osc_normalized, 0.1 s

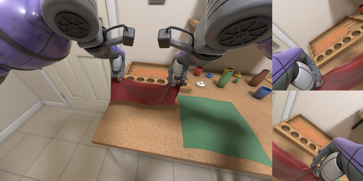R 483 -78 162, 0 0 -100, 100 -3 0, 0, tips 16 46 121, 26 55 125, 4 56 124, -12 51 122. L 489 111 163, 0 0 -100, -100 3 0, 0, tips 16 -45 122, 20 -59 125, 5 -56 124, -13 -52 122. Base. Head 8 42. Camera 213 12 361, 74 10 -67, 14 -99 0

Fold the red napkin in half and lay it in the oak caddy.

[0.024, -0.006, 0.007, 0.001, -0.007, 0.000, 1.00, 0.000, 0.000, 0.000, 0.000, 0.000, 0.000, 0.000, 0.000, 0.000, 0.000, 0.000, 0.000, 0.023, -0.005, 0.005, -0.006, -0.008, 0.000, 1.00, 0.000, 0.000, 0.000, 0.000, 0.000, 0.000, 0.000, 0.000, 0.000, 0.000, 0.000, 0.000, 0.000, 0.000, 0.000, 0.000, 0.000]
